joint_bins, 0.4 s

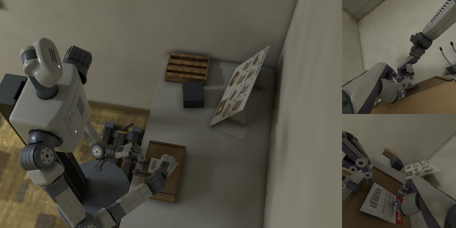R joints 32 29 -58 92 79 -43 -47, 475 19 100, 6 31 -95, 18 93 31, 5, tips 15 33 124, 15 62 125, 6 43 74, -10 40 66, -21 39 60. L joints -27 4 -39 94 40 51 -42, 364 9 113, 91 -12 -40, -42 -13 -90, 10, tips 15 -29 124, 15 -65 125, 7 -44 74, -10 -40 66, -22 -39 60. Torso joints 770. Camera 686 -720 1793, -13 51 -85, 98 20 -3

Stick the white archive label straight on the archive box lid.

128 128 128 128 129 128 127 38 128 127 128 128 128 128 128 128 128 128 128 128 128 128 128 119 156 127 152 131 91 128 36 128 128 128 128 128 128 128 128 128 128 128 128 128 128 128 128
